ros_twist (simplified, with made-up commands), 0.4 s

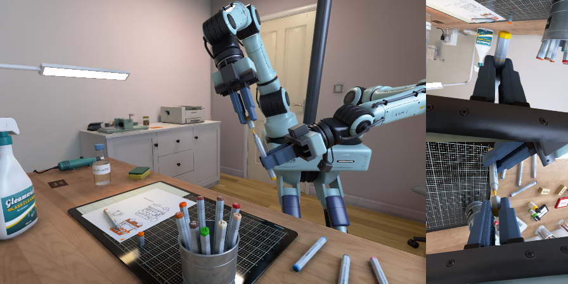R 391 -324 966, 29 30 -91, 31 87 38, 12. L 385 -276 861, 12 -90 -43, 99 13 0, 12. Camera 929 -377 1008, -98 -5 -18, -5 100 0

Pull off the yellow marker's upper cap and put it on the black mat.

right_twist: {linear: {x: 0.001, y: -0.004, z: 0.011}, angular: {x: 0.00, y: 0.00, z: 0.00}}
right_gripper: {position: 0.000}
left_twist: {linear: {x: 0.000, y: 0.002, z: -0.003}, angular: {x: 0.00, y: 0.00, z: 0.00}}
left_gripper: {position: 0.000}
